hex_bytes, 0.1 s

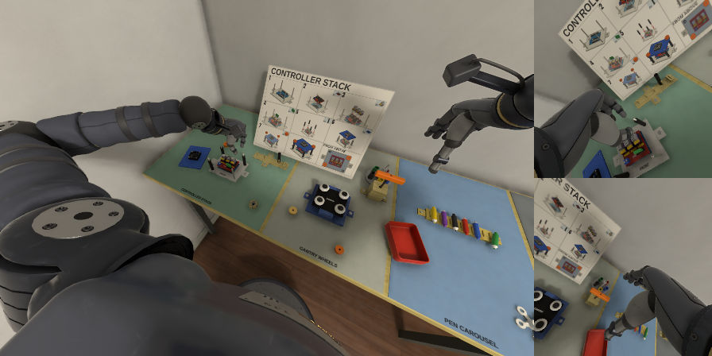R 356 267 277, 0 100 0, 45 0 89, 96, tips 15 -12 123, 21 106 124, 4 106 125, -13 107 122, -28 104 102. L -99 435 456, 1 100 2, -51 2 -86, 11, tips 15 -28 125, 15 -65 126, 7 -44 70, -10 -40 64, -22 -40 58. Head 27 53. Camera 1360, 0 80 60, 100 0 0

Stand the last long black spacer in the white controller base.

8008008008008008000008008008008008008008008008008008008008008008008E073C7F37ED80382CE1D800800800800800800800800800800800800800800800800800
